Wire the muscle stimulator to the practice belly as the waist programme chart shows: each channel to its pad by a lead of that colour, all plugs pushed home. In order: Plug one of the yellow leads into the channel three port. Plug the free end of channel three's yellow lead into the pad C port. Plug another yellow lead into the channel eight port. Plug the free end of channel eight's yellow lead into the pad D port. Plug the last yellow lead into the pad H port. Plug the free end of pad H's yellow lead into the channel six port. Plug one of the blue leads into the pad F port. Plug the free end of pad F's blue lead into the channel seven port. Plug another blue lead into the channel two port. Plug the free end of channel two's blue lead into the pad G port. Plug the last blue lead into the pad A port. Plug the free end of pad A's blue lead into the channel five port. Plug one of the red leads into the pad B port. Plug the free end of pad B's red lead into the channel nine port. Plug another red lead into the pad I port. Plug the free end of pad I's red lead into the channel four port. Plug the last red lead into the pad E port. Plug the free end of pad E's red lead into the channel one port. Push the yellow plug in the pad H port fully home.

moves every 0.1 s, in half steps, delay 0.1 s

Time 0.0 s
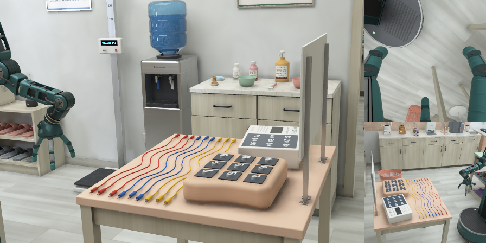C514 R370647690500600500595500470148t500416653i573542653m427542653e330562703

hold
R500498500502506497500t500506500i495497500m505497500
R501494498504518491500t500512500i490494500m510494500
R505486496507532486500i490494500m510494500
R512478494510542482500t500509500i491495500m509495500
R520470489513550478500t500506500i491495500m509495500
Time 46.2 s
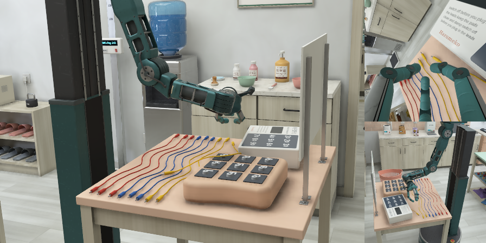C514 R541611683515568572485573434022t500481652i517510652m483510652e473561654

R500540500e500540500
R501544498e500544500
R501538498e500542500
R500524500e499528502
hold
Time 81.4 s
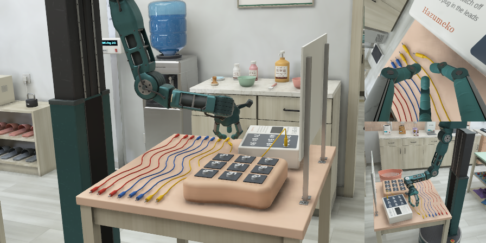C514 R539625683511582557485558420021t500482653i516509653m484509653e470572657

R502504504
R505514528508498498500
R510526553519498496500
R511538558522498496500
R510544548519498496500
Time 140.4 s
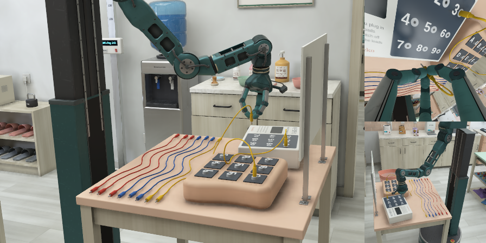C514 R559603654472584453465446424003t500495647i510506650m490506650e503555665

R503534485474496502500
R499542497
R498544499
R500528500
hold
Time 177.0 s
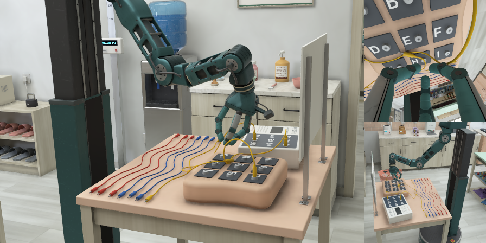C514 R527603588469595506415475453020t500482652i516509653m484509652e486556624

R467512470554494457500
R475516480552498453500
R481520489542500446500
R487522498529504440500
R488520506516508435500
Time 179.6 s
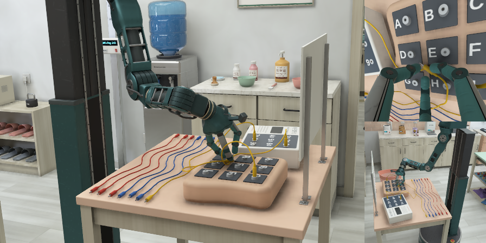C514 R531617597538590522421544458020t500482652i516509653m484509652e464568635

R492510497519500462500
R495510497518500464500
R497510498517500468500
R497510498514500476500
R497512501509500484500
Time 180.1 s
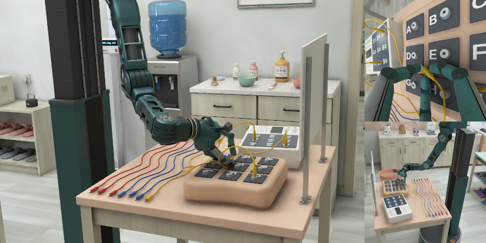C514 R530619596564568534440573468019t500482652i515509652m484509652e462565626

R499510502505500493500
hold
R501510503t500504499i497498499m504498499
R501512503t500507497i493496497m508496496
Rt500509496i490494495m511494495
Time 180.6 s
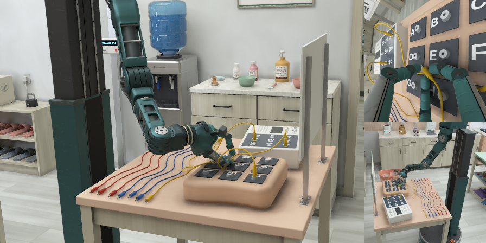C514 R530620596568564537444577470013t500485651i513507651m487508651e463563624

R503510499t500505498i494497497m506497497
Rt500504498i492496496m508496496
Rt500500501i495497498m505497499
R504510498t500502499i492496496m508496496
Ri491495495m508495496
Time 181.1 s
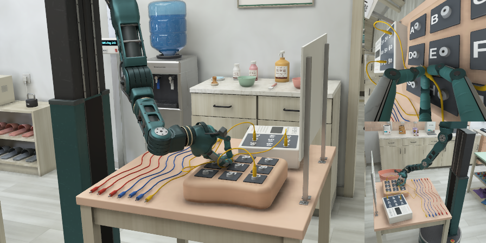C514 R530620597568564537444577470007t500490649i512507651m489507650e463563623

R505512496t500503499m509495496
R505510496
R505502496
R505494496i490494495m509495496
R505484496
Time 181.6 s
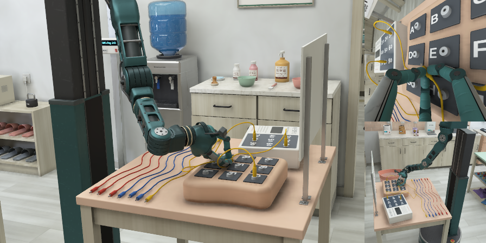C514 R530620596568564537443577470005t500493648i511506650m488507651e463564624

R503476499t500501500m510494495
R501468503
R498466503
R499478502i490494495m511494494
R500492500t500501500
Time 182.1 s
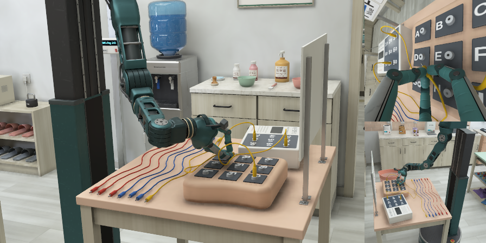C514 R530613596568564536443577470004t500494648i511506651m489507651e461566628

hold
hold
R493488500496496509500t500503499i487493493m513492493
R486476500494490520500t500504498i486492492m515491492
R486472500493486534500i485492492
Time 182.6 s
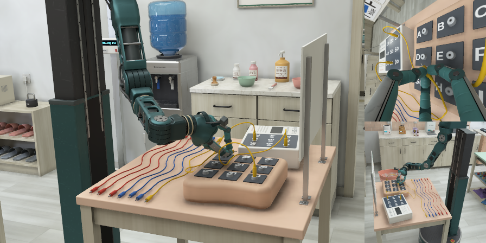C514 R529611596564568536441573467003t500495648i511506651m489507651e461566629

R491472496494482544500t500504498m516491491
R497468493493480556500i485491491
R505464493490482564500
R516464499482488565500
R523466506474492565500
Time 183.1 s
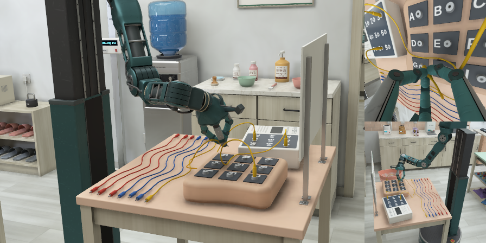C514 R527604595520591537420537452002t500496648i510506651m489506652e472561624

R532472520465496561500
R544480531457500555500
R559492541451502549500
R568502542449502542500
R562516531452500535500
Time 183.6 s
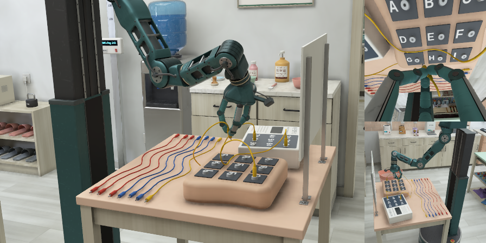C514 R537599601470595502417475450002t500496648i510506651m489506652e492556632

R549524517457500526500
R528530505471500517500
R513534499482500509500
R502538497
R500538500
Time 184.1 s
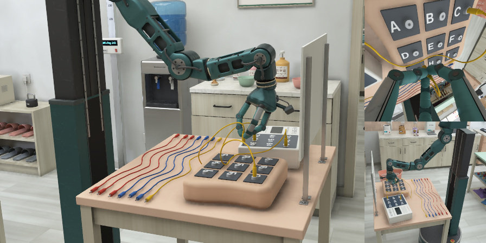C514 R545606604453585476425447461002t500496648i510506651m489506652e500553639

R500526500
R500510500
hold
hold
R500502500500498500500
R500506500
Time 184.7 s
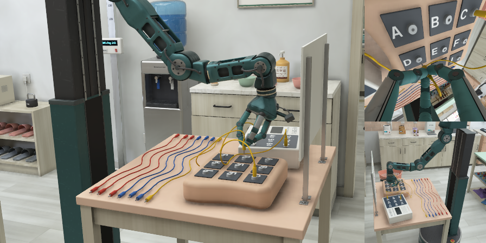C514 R545610604453585476424448461002t500496648i510506651m489506652e500554639

R500508500501498498500
R500510500
R499510502
R499508502
R500506500
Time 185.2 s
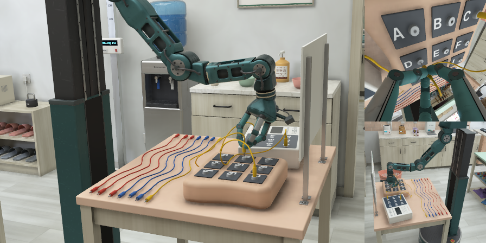C514 R545613604454586476424448460002t500496648i510506651m489506652e499554639

R500506500
hold
hold
hold
R500504500t500505497i483490489m518490489
R498508499i482490489
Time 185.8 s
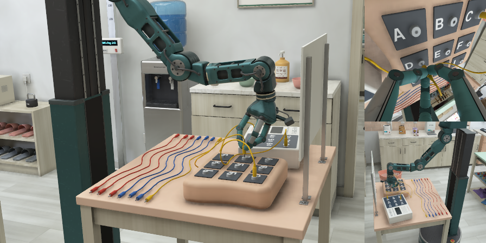C514 R545613604454586476424448460002t500496648i510506651m489506652e499554639

R498510499
R496512499m518489488
hold
R498506499
hold
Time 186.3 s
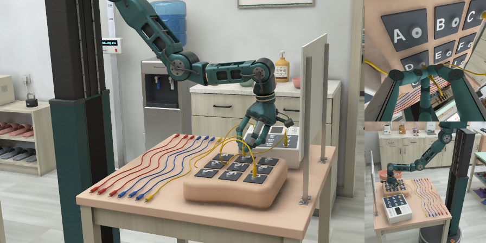C514 R545615603454586476424448460001t500497647i510506651m489506652e499554639

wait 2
Rt500502499i489494494m512493494
Rt500501500i498499499m502499499
Rt500499500i501500500m499500500
Rt500498500i501501500m499501500
R498504499499500502500t500497500i501501500m499501500
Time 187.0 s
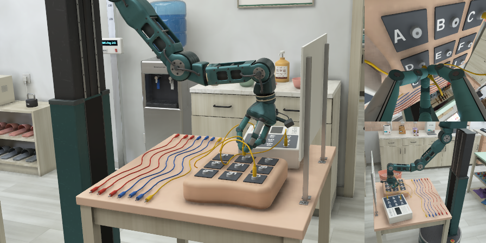C514 R545615604454586476424448460004t500497647i512507652m488507652e499554639

Rt500497501i502501500m498501500
Rt500497500
Ri502501499m498501499
Ri501500500m500500499
R500500500t500497501
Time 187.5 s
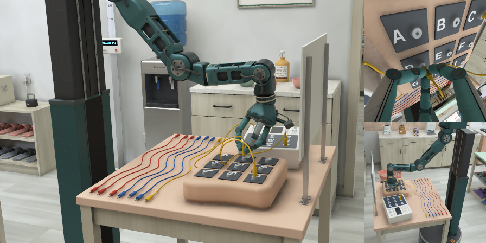C514 R545615603454585475425448460010t500493647i514508651m485508652e499554639

R498498499499500502500t500490503i503502501m497502501
R494492498495500511500t500489504i504502501
R491486496490500518500t500490504
R491484496489500519500
R493486495491500516500t500502501i496498500m504498500
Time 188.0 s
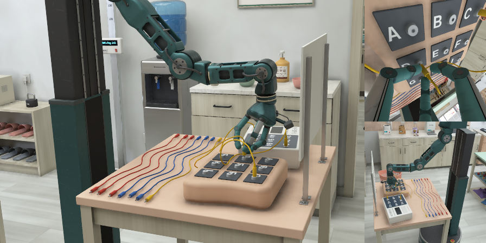C514 R543613603447580471429440463023t500481652i518510652m483510652e502552640

R497492498496500509500t500501500
Rt500501499
Ri496497500m504498500
Ri496498500m504498500
Ri496498500m504498500
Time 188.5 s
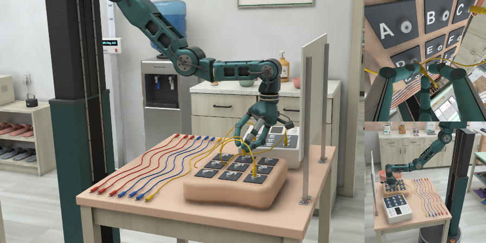C514 R543612602442576469433435465017t500479653i513507653m487507652e504551640

Rt500501500i495497500m504497500
Rm504498500
Ri495497500m504497500
Ri495497500m501500500
Rt500506498i493496496m507496496
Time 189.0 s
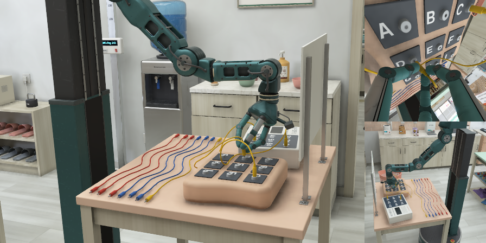C514 R543612602442576469433435465010t500478653i508505653m491505653e504551640

Rt500512495i487493491m513492491
Rt500518492i480489485m521488486
R498500499499500502500
Rm519489487
Ri482490487
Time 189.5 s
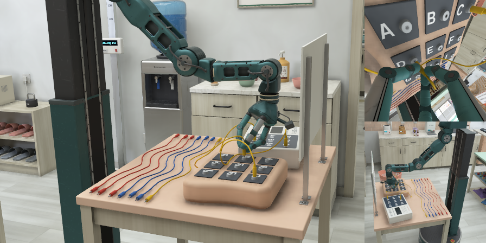C514 R543612602442576469433435465006t500480652i505503652m494504652e504550640

R494500498
hold
hold
R495502497
R495506497
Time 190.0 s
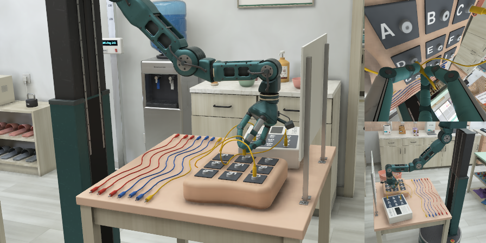C514 R543612602443576469433435465006t500480652i506503652m494504652e504551640

R494510498
R494516498
R492520497
R491522496
R489526495
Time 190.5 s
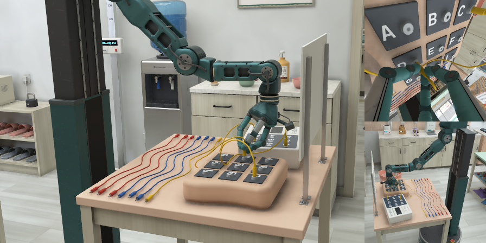C514 R543613602443576469433435465005t500481652i505503652m494504652e504550640

R489524495
R491522496
R492520497
R492514497
R492508497
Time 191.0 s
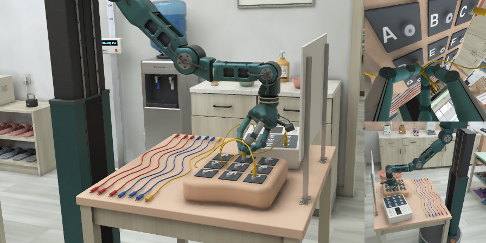C514 R543614602443576469433435465005t500481651i506503652m494504652e505550640

R492506497
hold
hold
Ri483490488m518490488
Rt500512496i489494492m511493492
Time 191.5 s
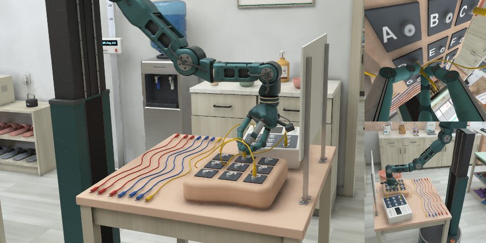C514 R543614602443576469433435465005t500481652i505503652m494504652e504550640

Rt500506499i501501498m499500498
Rt500501500i510506500m491505500
Rt500501500i511506501m490506501
Ri510506501m490506501
R494500498t500500501i505503501m495503501
R505482503i501501500m499501500
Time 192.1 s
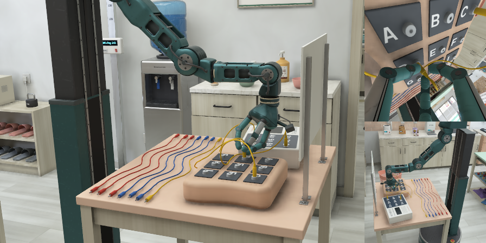C514 R543614602443576469433435465021t500481652i516510652m483510652e504550640

R518464510499498502500t500500501
R522458513497488501500
R519464511496474502500
R504466501490456508500
R492462487484444513500
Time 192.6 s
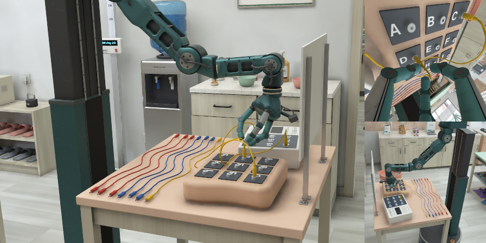C514 R547605604448573456442432456022t500481653i517510652m483510652e505551644

R478460472480436518500
R470458459478434521500
R461458454476434525500
R455462452476434527500
R449470455479436530500
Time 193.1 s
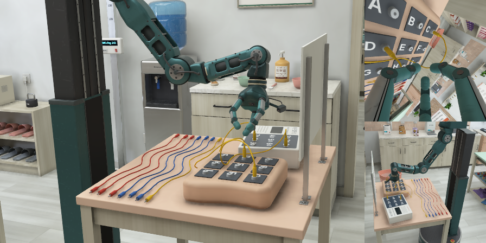C514 R540593593474553419487415449022t500481653i517510652m483510652e491563650

R443476456483436535500
R439488462487438540500
R437500468491442545500
R435512474495446550500
R435522482500448553500
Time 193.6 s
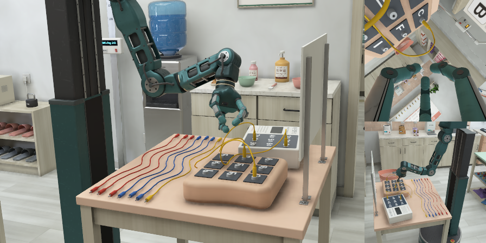C514 R526590584504541409538415463022t500481653i517510652m483510652e471571654

R436532490503452556500
R436540494505456559500
R436546497505460562500
R438546498508462562500
R440546499510464563500
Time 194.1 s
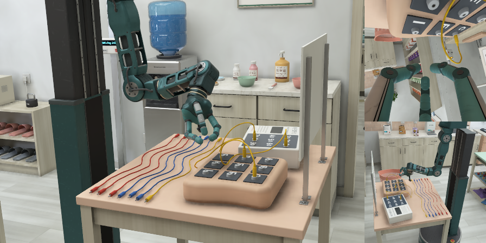C514 R509600581517551416586450487022t500481653i517510652m483510652e457574659

R441544501512464564500
R443540502512464564500
R444536503512464564500
R447532502513462562500
R450528502514460561500
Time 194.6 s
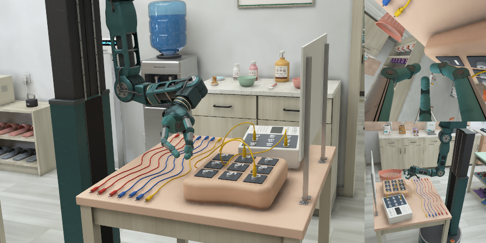C514 R494611582509568427598506517022t500481653i517510652m483510652e450574663

R452528503517460560500
R453528504518460559500
R456528504521460558500
R459528503521460558500
R466528500521462554500
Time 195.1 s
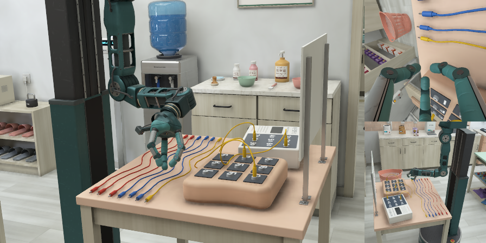C514 R481619583493580440570547555022t500481653i517510652m483510652e445574667

R472528498519466547500
R483524496514472539500
R493518495508478530500
R499508494503486517500
hold
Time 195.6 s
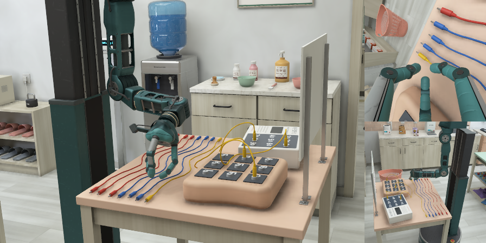C514 R475625582477582447532557575022t500481653i517510652m483510652e445574667

R500500500
hold
R498502496
R490514476501502498500
R480526455
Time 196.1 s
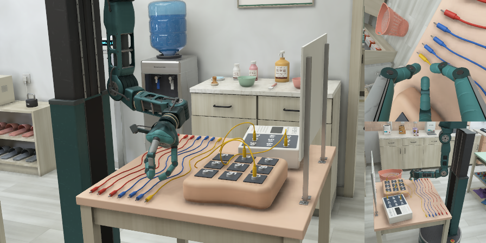C514 R474626580478582447532557576022t500481653i517510652m483510652e446574667

R479538449
R482542456498502499500
R491536474498500499500
R501524491498496499500
R511512498493486503500
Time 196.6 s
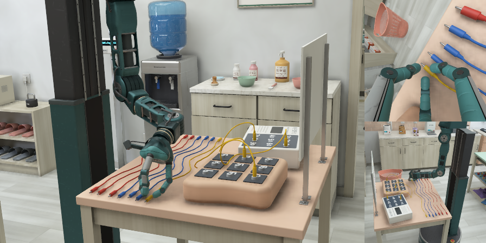C514 R471635571478582447532557576021t500481653i516509652m483510652e450574662

R517506497485480507500i500500501
R518506495478478507500
R517508497473482508500
R509512501474492506500
R502514504478500504500
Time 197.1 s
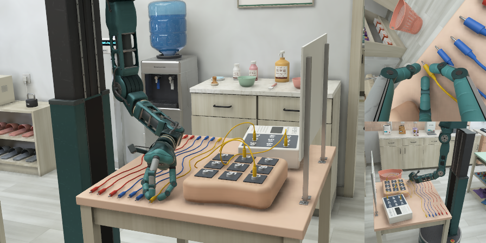C514 R475636570482569430517573567019t500481653i515509652m485509652e450574663

R499512502489502502500m499501501
Rt500502500i501500501m500500501
R498512499t500504498i498499499m502499499
Rt500507497i494496497m506497497
R498512499t500510495i490494495m509495495
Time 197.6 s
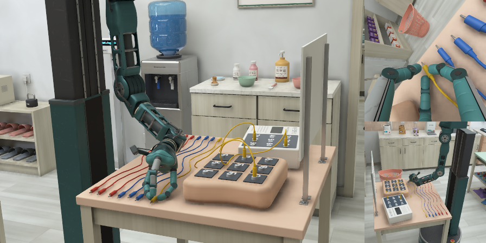C514 R475637570481564426517576562012t500485651i512507650m488507650e451574661

R497512501t500505498i495497498m505497498
Rt500504498i493496497m507496497
R497512501t500499501i496498499m504498499
Rt500501500i494496497m506496498
R497514501t500502500i493496497m507496497
Rt500502499i493496496
hold
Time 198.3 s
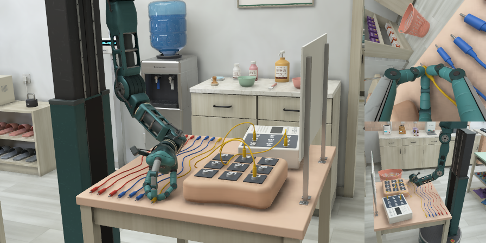C514 R475637570481564426517577562005t500492649i510506650m489506650e452574661

R497506501
R497496501
R497486501
R498476499
R499468502
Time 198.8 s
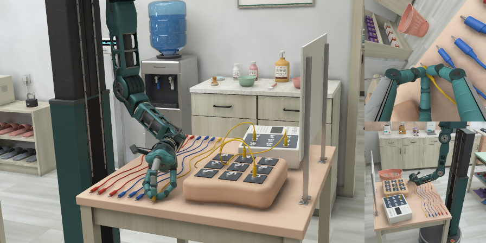C514 R475635570481565426517576563005t500492648i510506650m489507650e450575663

R499466502
R500478500
hold
hold
hold
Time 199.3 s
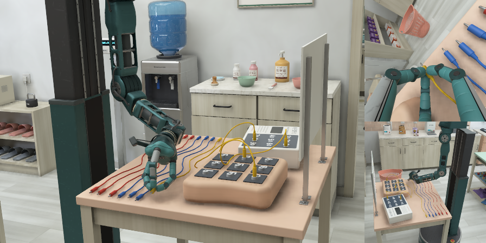C514 R475630570481565427517576563005t500492648i510506650m489507650e448574665

hold
hold
hold
hold
R500500500
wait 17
R501488503508508498500t500499501i495497498m505497498
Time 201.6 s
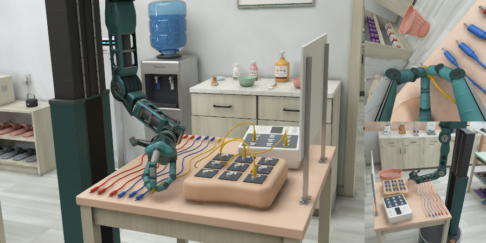C514 R475630570481565426517576563005t500492648i510506650m489507650e448574665

R503474509519516496500t500502499i490494495m510494495
R513462524533522494500t500503499i489494494m511494494
R522456535545522492500t500503498i489493493
R538448533558516487500m511494493
R552444524567508481500
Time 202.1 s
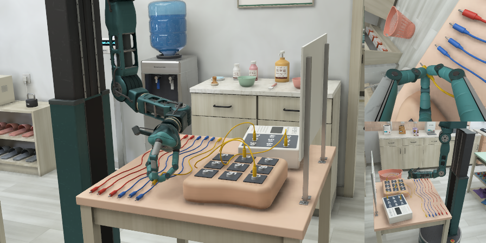C514 R479621577476586455533551580003t500494647i510506650m489506650e451574662

R563442514570498473500
R566444510569492467500
R569448509567488466500
R571452513566488468500
R577456522569488475500
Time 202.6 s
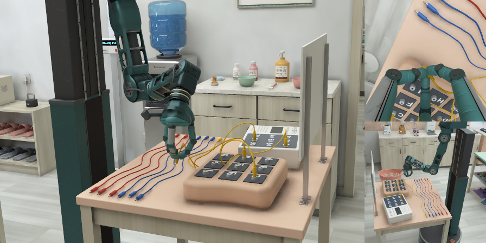C514 R496609582500600508533493594003t500494647i510506650m489506650e465570642

R583460528568490479500
R586474523561492482500
R583494517551494482500
R555514509533498484500
R522530503517504485500
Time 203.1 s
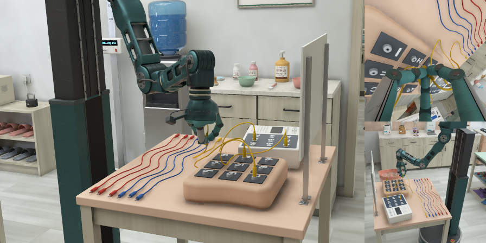C514 R517602589513581558518441578003t500494647i510506650m489506650e477559623

R502542501
R497542501
R500528500
hold
R501502498500500500500
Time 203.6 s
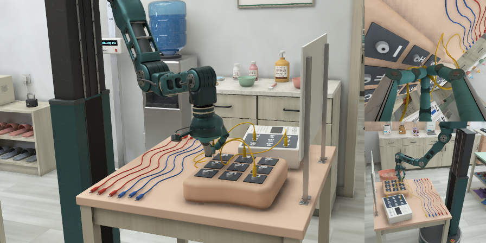C514 R519610590519577561517436575003t500494647i510506650m489506650e475560623

hold
hold
hold
hold
R500506500503504499500
